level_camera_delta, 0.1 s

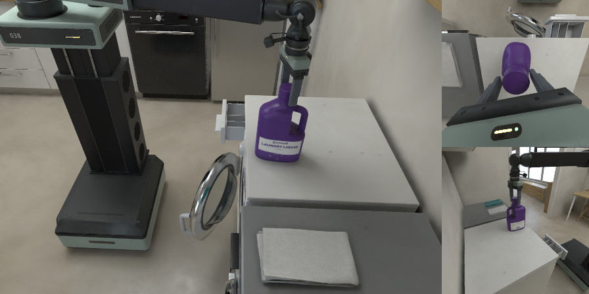R 217 546 834, 1 100 0, -19 0 98, 72. Camera 1656, 1 68 73, 100 -1 0

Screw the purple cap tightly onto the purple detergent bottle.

R501501499500500500484
